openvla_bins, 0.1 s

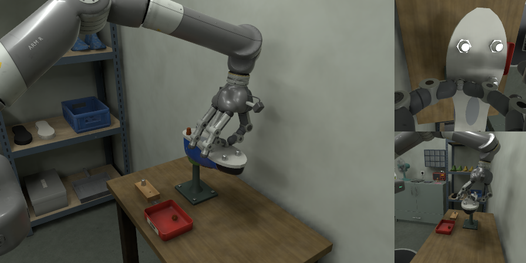R 83 35 938, -14 93 33, -83 7 -55, 8, tips 0 -17 158, 30 95 176, 0 14 161, -30 95 176. Camera 644, 0 -91 -41

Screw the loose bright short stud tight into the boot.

128 128 128 128 138 133 0 128 128 128 128 128 128 128 128 128 128 128 128
